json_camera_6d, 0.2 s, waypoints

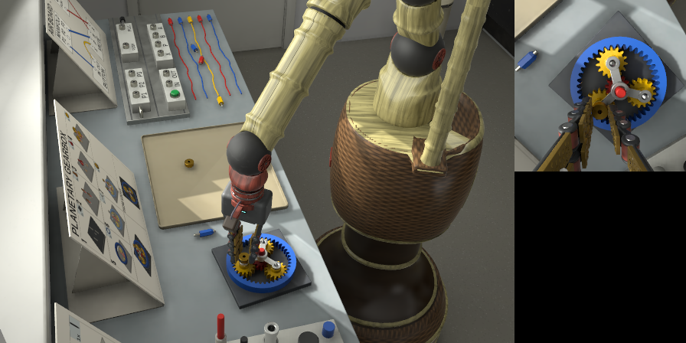R -27 172 1308, -4 74 67, 94 25 -22, 22. Base. Camera 1085, 4 -74 -67
{"arm": {"position": [-0.027, 0.172, 1.308], "rotation": [0.326, -0.623, 0.711, 0.944, 0.249, -0.215], "gripper": 0.022}, "base": [0.000, 0.000, 0.000]}

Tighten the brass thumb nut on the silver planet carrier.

{"arm": {"position": [-0.026, 0.172, 1.309], "rotation": [0.353, -0.620, 0.701, 0.935, 0.265, -0.237], "gripper": 0.000}, "base": [0.000, 0.000, 0.000]}
